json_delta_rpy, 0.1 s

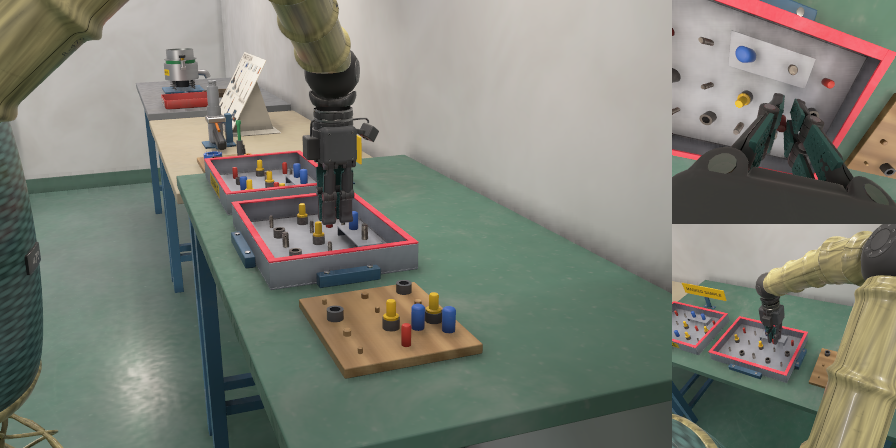R 640 172 80, 0 0 -100, 15 -99 0, 12. Camera 480 -945 428, 14 94 -31, 99 -15 -2

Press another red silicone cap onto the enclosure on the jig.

{"arm": {"position": {"x": 0.1, "y": 0.6, "z": -6.6}, "grip": 0.09}}
